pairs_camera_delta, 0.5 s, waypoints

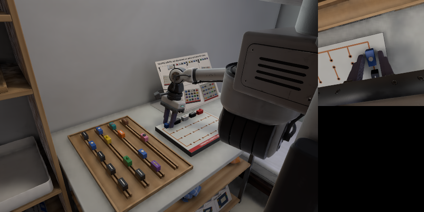R 43 79 908, -18 93 33, -61 -37 70, 32. Base. Camera 522, 2 -89 -45

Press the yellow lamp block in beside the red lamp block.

position x=-26 y=-43 z=-35 rotation rx=+0.3 ry=-7.5 rz=-3.8 | base forward=+0 left=+0 turn_left=+0.0
